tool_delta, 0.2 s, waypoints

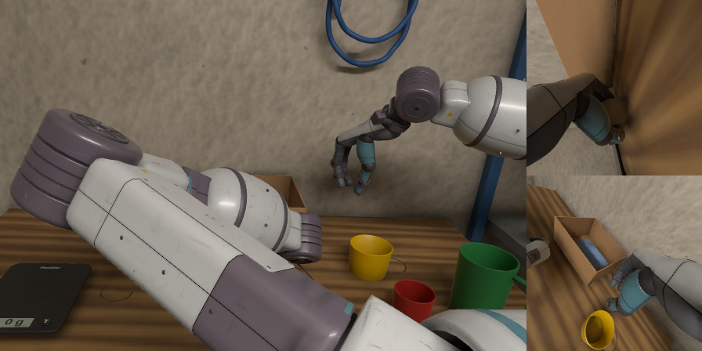R 224 349 909, 1 100 0, -54 1 84, 26, tips 21 35 153, 30 81 155, 6 82 154. L -99 533 795, -82 54 -20, 23 -1 -97, 58, tips 22 -20 153, 30 -98 155, 6 -99 154. Camera 1447, 2 35 93, 100 -7 0

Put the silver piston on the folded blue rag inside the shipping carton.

R500500500500500500501t500500500 L497500498500500500485t501481497i499513498m500508499
